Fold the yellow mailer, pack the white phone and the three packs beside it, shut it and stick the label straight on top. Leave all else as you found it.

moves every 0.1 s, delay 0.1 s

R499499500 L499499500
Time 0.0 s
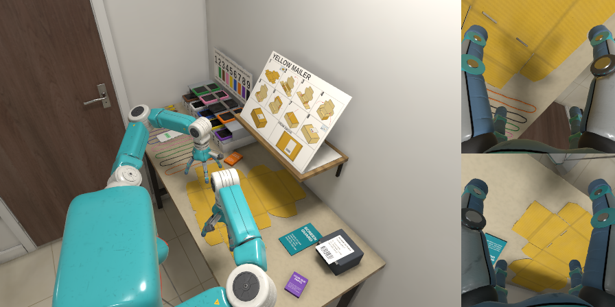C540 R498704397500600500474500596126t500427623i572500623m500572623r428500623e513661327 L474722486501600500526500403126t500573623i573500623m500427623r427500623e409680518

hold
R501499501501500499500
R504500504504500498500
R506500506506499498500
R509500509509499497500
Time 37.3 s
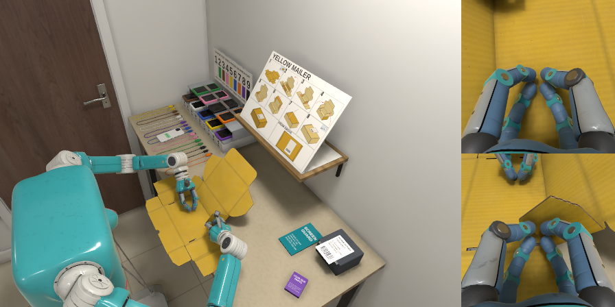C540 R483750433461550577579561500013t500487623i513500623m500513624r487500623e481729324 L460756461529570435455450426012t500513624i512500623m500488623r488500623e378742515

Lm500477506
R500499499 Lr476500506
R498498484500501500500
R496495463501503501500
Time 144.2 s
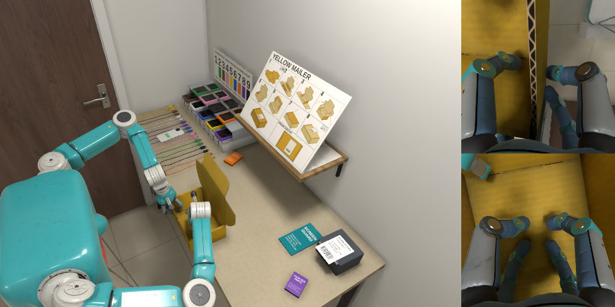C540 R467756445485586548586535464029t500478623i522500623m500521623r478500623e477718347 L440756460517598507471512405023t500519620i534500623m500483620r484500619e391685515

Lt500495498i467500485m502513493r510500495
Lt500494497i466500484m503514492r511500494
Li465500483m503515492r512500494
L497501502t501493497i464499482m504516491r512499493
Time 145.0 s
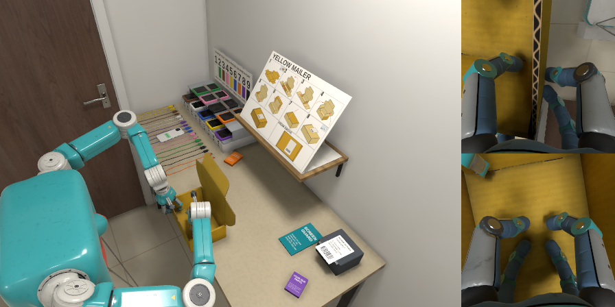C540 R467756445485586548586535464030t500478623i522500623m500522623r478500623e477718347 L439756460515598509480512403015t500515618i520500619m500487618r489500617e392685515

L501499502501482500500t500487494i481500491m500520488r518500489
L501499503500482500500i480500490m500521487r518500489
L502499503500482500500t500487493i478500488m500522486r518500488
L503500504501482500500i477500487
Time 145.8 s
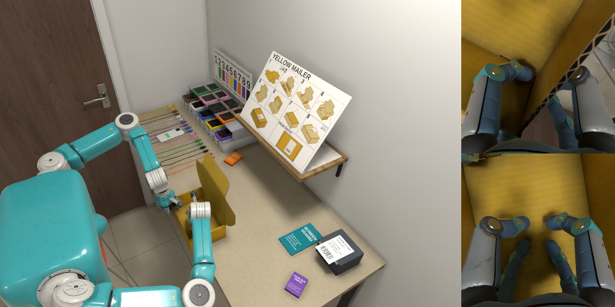C540 R467756445485586549586535464030t500478623i522500623m500522623r479500623e477718347 L438756459510599513516511402009t500510618i518500619m500487619r497500615e394686512

L502500507500503500500
Rm500507503 L502500507500510500500
L502500506501514500500
Rr478500505 L501500505501514499500e495496504
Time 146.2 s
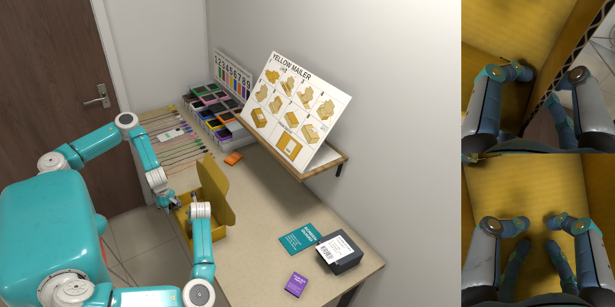C540 R467756445485586549586535464030t500478623i522500623m500522623r479500623e477718347 L438756459512599512505511401008t500509617i516500619m500488619r496500615e393686513

Rm500508503 L501500505500515499500t500492495
L501500505500516500500
L501500504500516500500t500493495
L502500504500515499500
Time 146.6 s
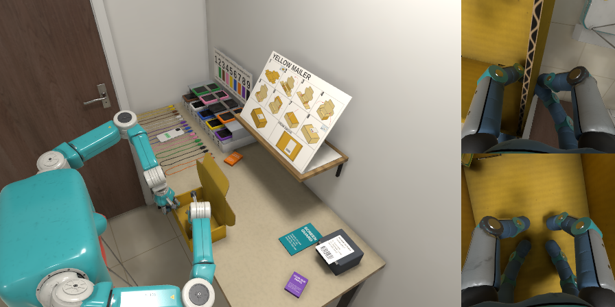C540 R467756445485586549586535464030t500478623i522500623m500522623r479500623e477717347 L438756460514599509482512402008t500508617i513500618m500487619r498500614e392685515

L502500504500510499500
hold
Rr477500505
hold
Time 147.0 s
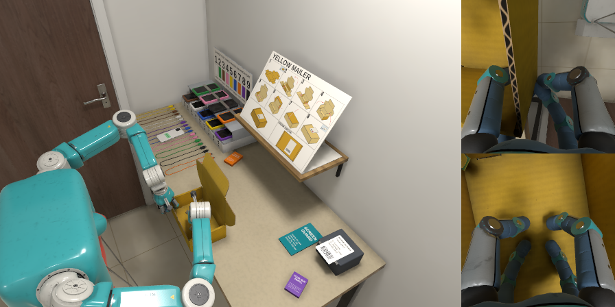C540 R467756445485586549586535464030t500478623i522500623m500522623r479500623e477717347 L437756460515599508472512405008t500508617i514500618m500487619r498500614e391685516

hold
Lt500499499i487500493m500517491r503500498
Lt500505502i496500498m500508496r494500502
Lt500511504i505500502m500499501r486500506
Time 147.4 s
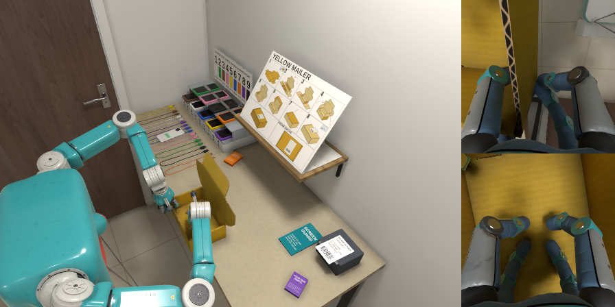C540 R467756445485586549586535464030t500478623i522500623m500522623r479500623e477717347 L437756460515599508472512405009t500509617i514500618m500487619r498500614e391685516

Lt500512504i508500503m500496502r483500507
Rm500509502r476500505 Lt500503501i499500500m500504499r491500505
Lt500489494i484500491m500517490r508500495
Lt500480489i474500483m500526482r523500483
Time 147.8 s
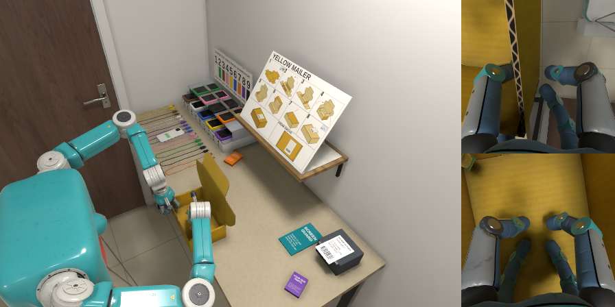C540 R467756445485586548586535464030t500478623i522500623m500522623r479500623e477717347 L438756461516598508471512405018t500518620i518500620m500487620r487500619e391685516

Rm500509503 Lt500484491m500522484
Lt500492496r516500488
Lt500494497i476500484r516500489
hold
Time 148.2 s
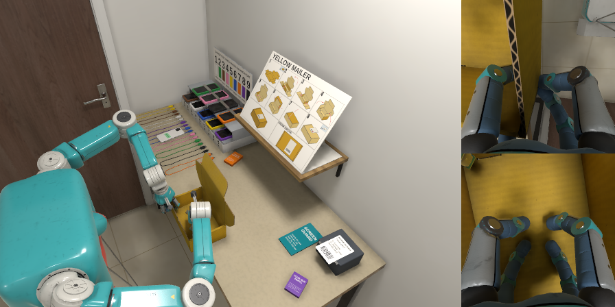C540 R467756445485586548586535464030t500478623i522500623m500522623r479500623e477717347 L438756461516598508471512405005t500508616i516500619m500490618r494500616e390685516

R501503499 L501498500
R504490500500501501500r475500505 L502498500
R509479502504504501500 L505498502
R513475504509508502500m500498499r484500501 L508498503i476499484
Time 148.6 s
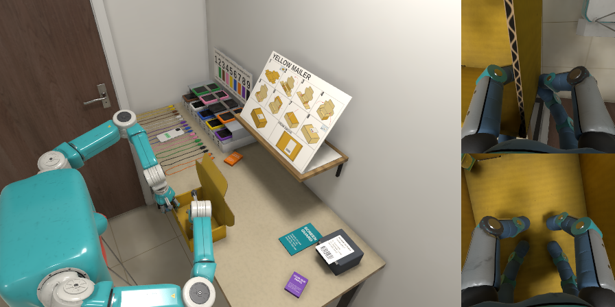C540 R468753446485586549586536463037t500478623i522500623m500529625r464500628e478715347 L439756461516598508471512405005t500508616i516500619m500490618r494500616e390685516

R515475506513509503500m500494498r510500498 L510499505i476499483r515499488
R517477506514508503500m500493498r520500496 L512499506i476499483r515499488
R516478507515505503500r520500496 L513499506i476499483r515499489
R515479507515504502500m500497499 L513499507i476499483r515499489
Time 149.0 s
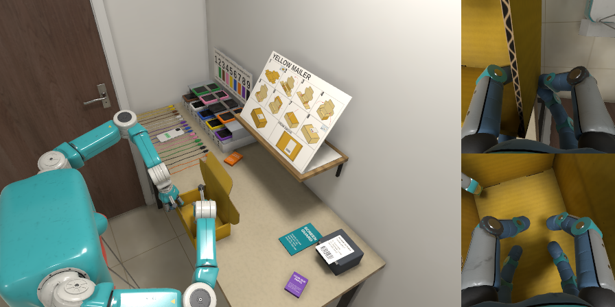C540 R475743449488575565579547461032t500478623i522500623m500524624r469500626e478717342 L444756463516598508471512405004t500508616i516500619m500490618r494500616e391685515

R513480509515503502500r506500498 L512500507i476499483r515499489
R509481512516502503500 L510499505i476499483r515499489
R501482520519498504500 L507499503i476499483r515499489
R490483529523494504500 L504499502i476498483r515498489
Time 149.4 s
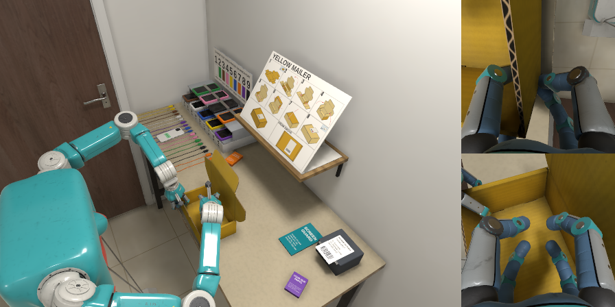C540 R480735454487557581576558471030t500478623i522500623m500522623r478500623e476722341 L449756466515598508471512405004t500508616i516500619m500490618r494500616e392686514

R483486538524492504500 Lt500493495i476498483m501521484r515498489
R481491541522492504500 Li476498484r515498490
R480496545519494504500 Li476498484r515498490
R481500546515496504500 Li476498484r515498490
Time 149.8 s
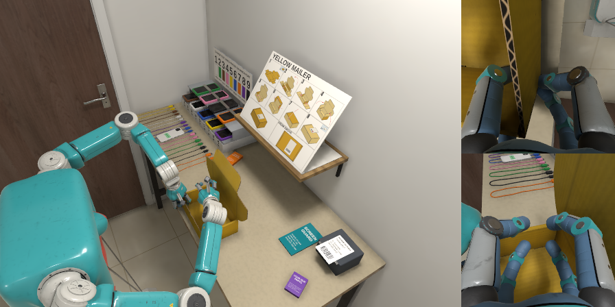C540 R473729471474527593573568501030t500478623i522500623m500522623r478500623e468733355 L449756466516598508471512405004t500507616i516500619m500490618r494500616e392686514

R485502535510497503500 Li476498483m501521484r515498489
R492501516505499501500 Li476498483m501521484r515498489
Li476498483m501521484r515498489
Li476498483m501521484r515498489
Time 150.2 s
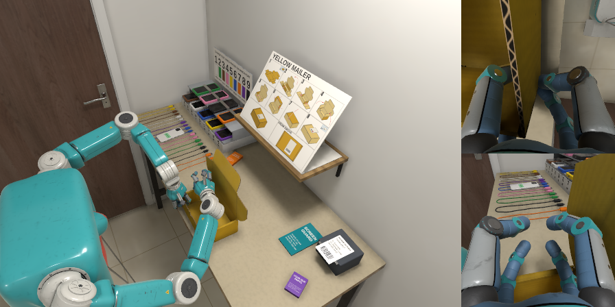C540 R468730483470514594570570512030t500478623i522500623m500522623r478500623e463736364 L449756466516598508471512405004t500507616i516500619m500490618r494500616e392686514

Li476498483m501521484r515498489
Li476498484m501521485r514498490
Li476498484m501521485r514498490
L498498499i476498483m501521484r514498489
Li476498483m501521484r515498489
Li476498483m501521484r514498489
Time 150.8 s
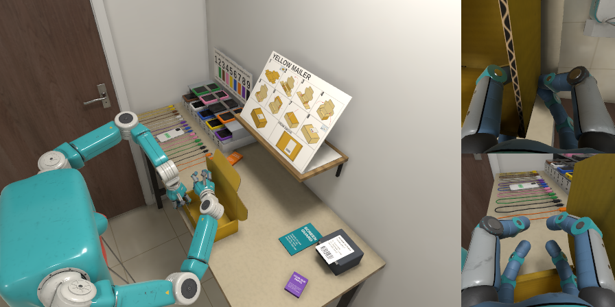C540 R468730483470514594570570512030t500478623i522500623m500522623r478500623e463736364 L449756466516598508471512405004t500507616i516500619m500490618r494500616e392686515

Lt500494496i476498484m501521485r514498490
Li476498484m502521485r514498490
Li476498484m502521485r514498490
Re507493497 Li476498483m502521484r514498489
R499498500e513484494 Li476498483m502521484r514498490
Re515480493 Li476498483m502521484r514498490
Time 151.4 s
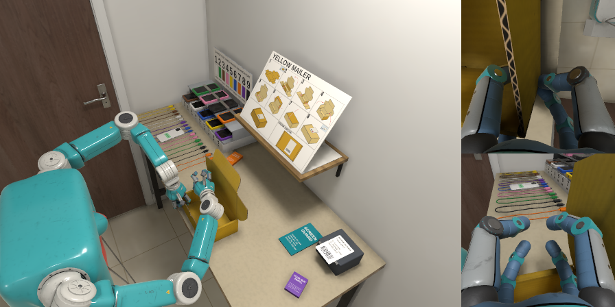C540 R468730483470514594570570512030t500478623i522500623m500522623r478500623e465733363 L449756466516598508471512405004t500507616i516500619m500490618r494500616e392686515

Re514480495 Li476498483m502521484r514498490
Re512481496 Li476498483m502521484r514498490
Re510482497 Li476498483m502521484r514498490
Re508483498 Li476498483m502521484r514498490
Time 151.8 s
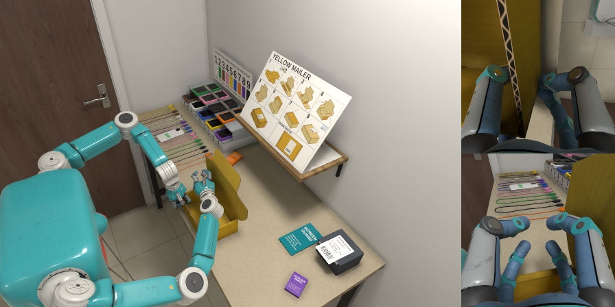C540 R468730483470514594570570512030t500478623i522500623m500522623r478500623e471725361 L449756466516598508471512405004t500507616i516500619m500490618r494500616e392686515

Li476498483m502521484r514498490
Li476498483m502521484r514498490
Li476498483m502521484r514498490
Li476498483m502521484r514498490
Li476498483m502521484r514498490
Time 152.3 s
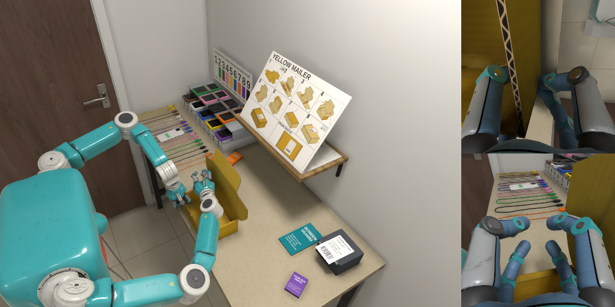C540 R468730483470514594570570512030t500478623i522500623m500522623r478500623e472722360 L449756466516598508471512405004t500507616i516500619m500490618r494500616e392686515

R499500500 Li476498483m502521484r514498490
R498509501500499500500 Li476498483m502521484r514498490
R497518501500497500500 Li476498483m503521484r514498490
R497519500 Li476498483m503521484r514498490
R499515500 Li476498483m503521484r514498490
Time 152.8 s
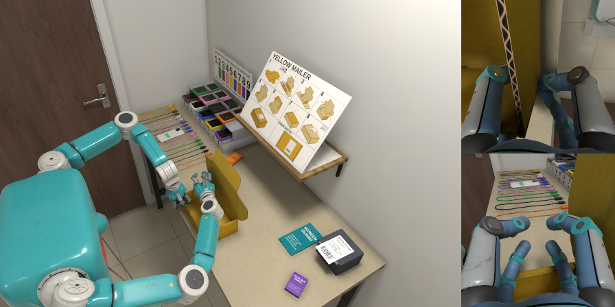C540 R467734483468513594569571514030t500478623i522500623m500522623r480500623e469726362 L449756466515598508471512405004t500507616i516500619m500490618r494500616e392686515

R500514500 Li476498483m503521484r514498490
R501513500r494500502 Li476498483m503521484r514498490
Rm500503501r492500502 Li476498483m503521484r514498490
Rm500504501r491500502 Li476498483m503521484r514498490
